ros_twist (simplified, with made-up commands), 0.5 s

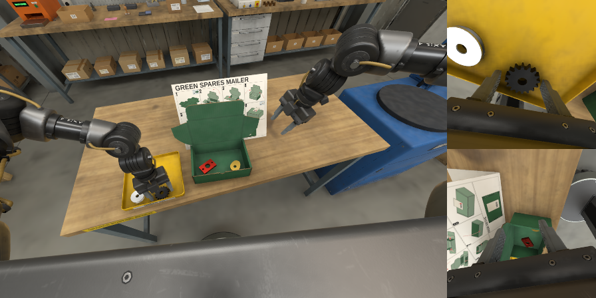R 517 -254 212, 12 29 -95, -90 -37 -23, 60. L 362 227 19, -16 -7 -98, 41 -91 0, 70. Base. Head -5 55. Camera 122 -6 642, 57 -5 -82, -9 -100 0

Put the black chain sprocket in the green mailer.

right_twist: {linear: {x: 0.000, y: 0.000, z: 0.000}, angular: {x: 0.00, y: 0.00, z: 0.00}}
right_gripper: {position: 0.060}
left_twist: {linear: {x: 0.000, y: 0.000, z: -0.002}, angular: {x: 0.00, y: 0.00, z: 0.00}}
left_gripper: {position: 0.044}
cmd_vel: {linear: {x: 0.000, y: 0.000}, angular: {z: 0.000}}
head: {pan: 0.00, tilt: 0.00}
